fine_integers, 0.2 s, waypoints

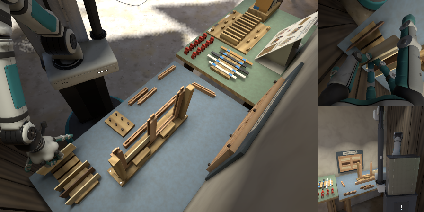R 463 -187 142, 0 0 -100, 93 37 0, 4, tips 0 -9 146, 100 -33 140, 6 8 146, -6 8 147, -99 -32 141. Base. Camera 845 70 934, -46 27 -85, 44 89 5
46336,-18703,14185,17662,25948,48,376,0,-940,14608,10000,-3280,13986,647,801,14622,-596,796,14686,-9871,-3190,14050,0,0,0

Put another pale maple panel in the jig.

49005,-13330,17185,17594,25974,10,0,0,293,13868,9979,-3267,14041,-119,-152,13937,219,-241,13939,-9471,-3090,14250,0,0,0
